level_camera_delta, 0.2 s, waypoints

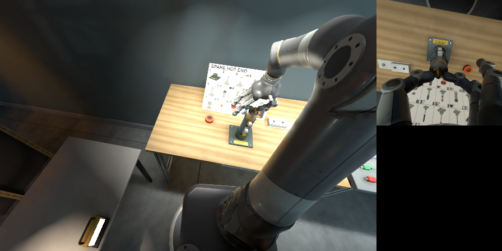R 321 552 486, 0 100 1, -99 0 10, 17, tips 0 -22 158, 30 95 176, 0 18 161, -30 96 176. Base. Head 4 55. Camera 1605, 0 82 58, 100 0 0

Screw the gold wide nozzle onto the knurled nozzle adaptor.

R501500500500547500485t500508496i500501500m500487494r500500500 B500500500
